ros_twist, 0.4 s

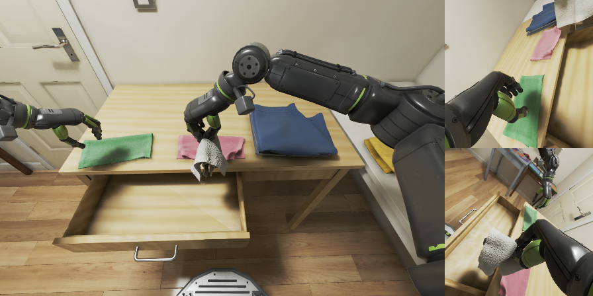R 436 54 997, -1 2 -100, 0 100 2, 4, tips 16 29 124, 22 48 125, 3 48 126, -13 47 122, -28 49 109. L 492 415 933, 7 -10 -99, -71 69 -12, 34, tips 15 -22 124, 22 -71 126, 4 -71 125, -12 -72 122, -28 -74 109. Base. Head 0 49. Camera 101 3 1346, 66 0 -75, 0 -100 0

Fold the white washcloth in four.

right_twist: {linear: {x: 0.114, y: -0.016, z: 0.091}, angular: {x: -0.01, y: 0.10, z: -0.05}}
right_gripper: {position: 0.000}
right_thumb: {thumb_x: 0.000, thumb_y: 0.000, thumb_z: 0.000}
right_index: {index_x: 0.000, index_y: 0.000, index_z: 0.000}
right_middle: {middle_x: 0.000, middle_y: 0.000, middle_z: 0.000}
right_ring: {ring_x: 0.000, ring_y: 0.000, ring_z: 0.000}
right_little: {little_x: 0.000, little_y: 0.000, little_z: 0.000}
left_twist: {linear: {x: 0.000, y: 0.000, z: 0.000}, angular: {x: 0.00, y: 0.00, z: 0.00}}
left_gripper: {position: 0.034}
left_thumb: {thumb_x: 0.000, thumb_y: 0.000, thumb_z: 0.000}
left_index: {index_x: 0.000, index_y: 0.000, index_z: 0.000}
left_middle: {middle_x: 0.000, middle_y: 0.000, middle_z: 0.000}
left_ring: {ring_x: 0.000, ring_y: 0.000, ring_z: 0.000}
left_little: {little_x: 0.000, little_y: 0.000, little_z: 0.000}
cmd_vel: {linear: {x: 0.000, y: 0.000}, angular: {z: 0.000}}
head: {pan: 0.00, tilt: 0.00}
